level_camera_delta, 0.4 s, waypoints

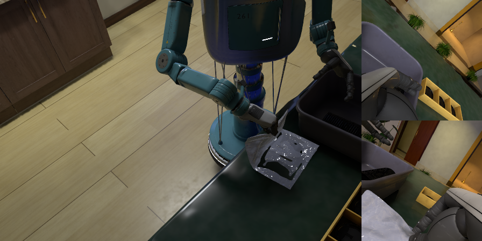R 191 823 691, 35 93 3, 70 -25 -67, 0, tips 15 36 125, 18 49 125, 6 45 63. L 381 706 759, -54 15 -83, -79 -43 44, 96, tips 15 12 123, 21 -106 124, 4 -106 125. Camera 1696, -10 72 69, 99 14 0

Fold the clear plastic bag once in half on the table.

R506504495499500500500t502519494i502483492m500500500 L500500500500500500500
